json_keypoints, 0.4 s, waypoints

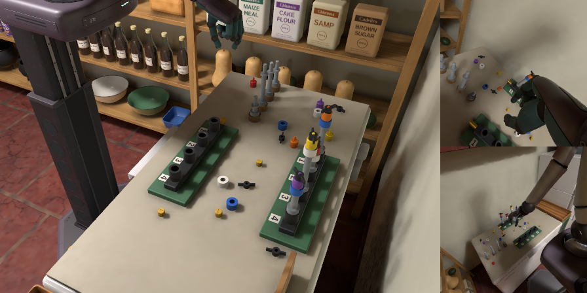R 451 113 296, 3 1 -100, 96 27 3, 14, tips 15 26 124, 15 67 125, 6 43 75, -10 40 66, -22 39 60. Base. Camera 870 -681 739, -36 66 -66, 88 48 0
{"arm": {"points": [447.7, 112.8, 416.3, 434.6, 108.9, 295.9, 467.5, 118.1, 296.8], "thumb": [14.9, 26.0, 124.4], "index": [14.9, 67.1, 125.1], "middle": [6.1, 43.5, 74.7], "ring": [-10.0, 40.2, 66.3], "little": [-21.5, 39.1, 59.6]}, "base": [0.0, 0.0, 0.000]}

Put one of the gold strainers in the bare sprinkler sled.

{"arm": {"points": [467.4, 1.4, 419.9, 453.6, -0.8, 299.5, 487.6, 4.3, 300.4], "thumb": [14.7, 26.1, 124.2], "index": [14.7, 67.6, 125.1], "middle": [6.0, 43.4, 74.7], "ring": [-10.1, 40.3, 66.3], "little": [-21.3, 39.1, 59.7]}, "base": [-0.2, 0.0, 0.000]}
